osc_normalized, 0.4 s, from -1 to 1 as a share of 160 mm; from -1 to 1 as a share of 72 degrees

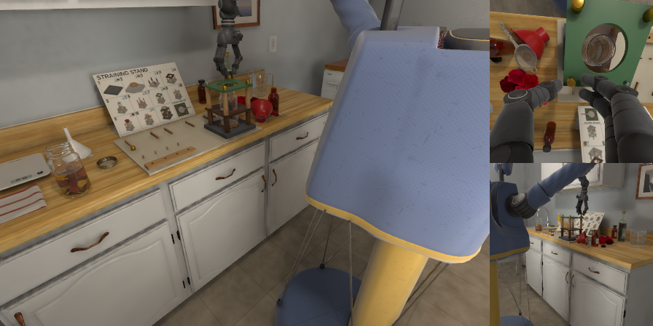R 711 -231 1177, -1 7 -100, 26 96 6, 30, tips 0 -27 177, 15 26 178, -15 25 178. Base. Camera -36 776 1426, 48 -71 -52, -84 -54 -2

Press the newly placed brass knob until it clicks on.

[0.047, 0.191, -0.002, -0.090, 0.001, 0.001, 0.60, 0.000, 0.000, 0.000, 0.000, 0.000, 0.000, 0.000, 0.000, 0.000, 0.000, 0.000, 0.000]
